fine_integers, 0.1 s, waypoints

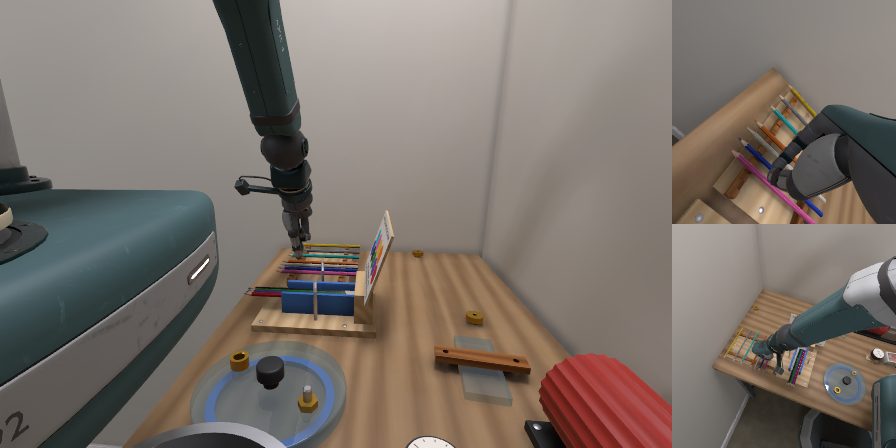R 148 564 948, 7 -12 -99, 6 99 -12, 0, tips 16 41 123, 16 54 124, 6 44 73. Base. Camera 256 -100 1184, -4 97 -25, 100 5 0
14802,56377,94776,794,30647,-1866,0,1551,4101,12272,1649,5390,12403,618,4371,7283,0,0,0

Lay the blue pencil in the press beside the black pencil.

15321,58104,93464,816,30546,-1148,0,1464,3577,12417,1553,5714,12499,628,4372,7465,-6,0,2
